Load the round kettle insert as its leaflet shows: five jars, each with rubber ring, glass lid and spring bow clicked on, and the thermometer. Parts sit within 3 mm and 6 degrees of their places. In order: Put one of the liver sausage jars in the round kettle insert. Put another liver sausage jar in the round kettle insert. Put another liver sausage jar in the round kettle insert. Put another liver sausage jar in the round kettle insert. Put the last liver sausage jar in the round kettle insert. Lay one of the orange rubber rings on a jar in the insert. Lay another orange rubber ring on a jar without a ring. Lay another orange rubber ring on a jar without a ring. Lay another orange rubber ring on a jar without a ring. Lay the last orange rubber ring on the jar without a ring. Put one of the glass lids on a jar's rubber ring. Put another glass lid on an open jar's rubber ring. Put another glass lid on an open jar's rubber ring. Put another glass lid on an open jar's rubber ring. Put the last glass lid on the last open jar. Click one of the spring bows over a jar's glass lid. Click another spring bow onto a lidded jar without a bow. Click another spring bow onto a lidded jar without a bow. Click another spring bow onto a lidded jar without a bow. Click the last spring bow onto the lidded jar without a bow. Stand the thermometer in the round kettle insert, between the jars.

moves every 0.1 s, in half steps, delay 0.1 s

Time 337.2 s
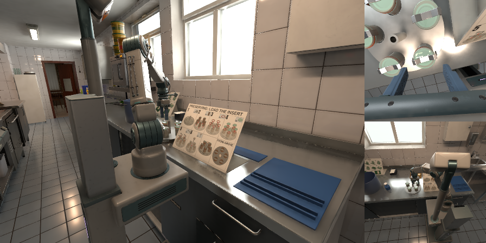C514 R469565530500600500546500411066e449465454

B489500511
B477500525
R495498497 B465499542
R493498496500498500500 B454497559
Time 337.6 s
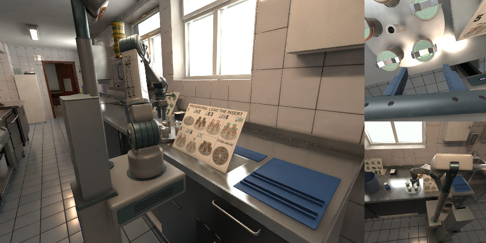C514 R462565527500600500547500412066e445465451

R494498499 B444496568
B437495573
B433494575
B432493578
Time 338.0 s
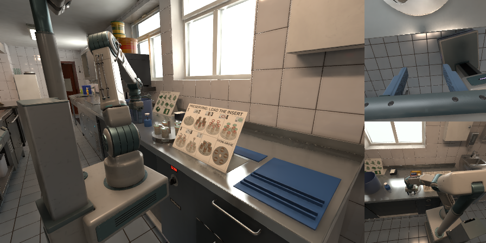C514 R423565511500600500563500422066e422466436

B432493574
B435493568
B441494560
B449495551
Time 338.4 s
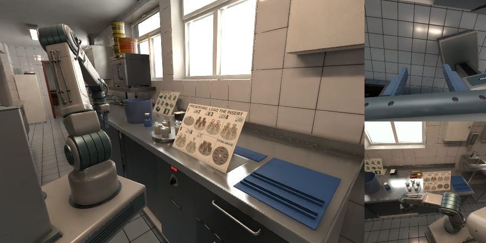C514 R381565484500600500578500437066e396466410

B458496538
R504500502 B469497526
R504500502 B482497513
R505502504 B495498503
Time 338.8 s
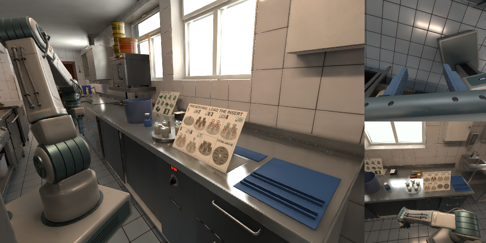C514 R361564465500600500584500446066e383466390

R505502504 B505498505
B513498516
B520498532
B527499546
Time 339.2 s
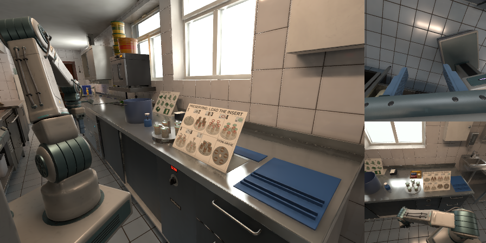C514 R361565467500600500585500447066e383465391

R498500501 B533500557
B539501566
B545502574
B550503581
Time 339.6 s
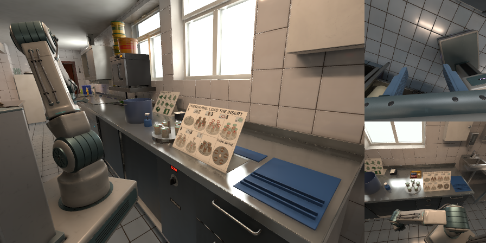C514 R351564473500600500591500458066e382465400

B554504587
R497500499 B558505590
B561506593
B563507594
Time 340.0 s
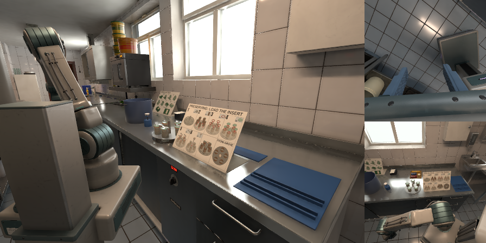C514 R332564479500600500598500479066e379465414

B564507595
B564508592
B564508589
B562507585
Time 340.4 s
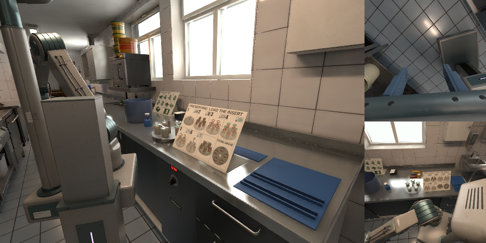C514 R308565481500600500600500505066e370465430

B560507579
R502500500 B556506573
B552506567
B547505558
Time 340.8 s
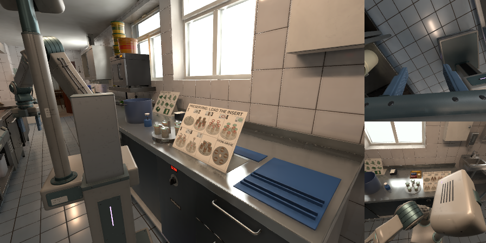C514 R287565478500600500596500528066e359465443

R500500500 B542504552
B536504542
B529503535
R502498501 B522503525
